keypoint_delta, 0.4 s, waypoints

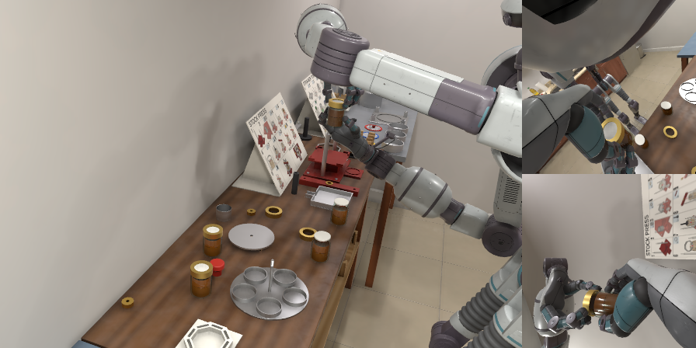R 279 509 1507, -45 -70 -55, -77 -1 64, 48, tips 21 24 153, 34 93 154, 9 93 154. L 277 451 1506, 2 100 -1, -74 2 68, 49, tips 23 -22 154, 34 -92 155, 8 -90 154. Base. Camera 862, 3 43 90, 100 -7 0

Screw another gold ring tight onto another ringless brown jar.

R499500500489500508512501489t505534491i498481496m499483495 L502500499521498498476500501t496465491i498518497m501515495 B500500500
